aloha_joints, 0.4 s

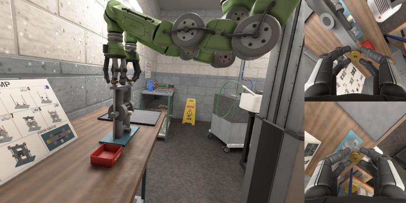R joints -5 11 77 26 118 150 -97, 575 -152 280, 0 0 -100, -76 -65 0, 21, tips 18 -18 147, 18 19 147, -18 19 147, -18 -19 147. L joints -18 20 66 27 120 148 97, 582 39 280, 0 0 -100, -77 64 0, 21, tips 18 19 146, 18 -19 146, -18 -19 147, -18 19 147. Torso joints 844. Base. Camera 334 649 318, 14 -97 -18, -99 -15 6
[-0.308, 0.351, 1.151, 0.473, 2.086, 2.590, 1.701, 0.17, 0.018, 0.019, 0.146, 0.018, -0.019, 0.146, -0.018, -0.019, 0.147, -0.018, 0.019, 0.147, -0.093, 0.185, 1.342, 0.458, 2.056, 2.626, -1.701, 0.17, 0.018, -0.018, 0.147, 0.018, 0.019, 0.147, -0.018, 0.019, 0.147, -0.018, -0.019, 0.147, 0.844, 0.000, 0.000, 0.000]

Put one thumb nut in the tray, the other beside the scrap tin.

[-0.307, 0.346, 1.268, 0.298, 2.189, 2.461, 0.893, 0.17, 0.018, 0.019, 0.147, 0.018, -0.019, 0.146, -0.018, -0.018, 0.146, -0.018, 0.019, 0.146, -0.091, 0.210, 1.196, 0.647, 1.885, 2.823, -0.958, 0.16, 0.018, -0.018, 0.147, 0.018, 0.018, 0.147, -0.018, 0.019, 0.147, -0.018, -0.019, 0.147, 0.844, 0.000, 0.000, 0.000]
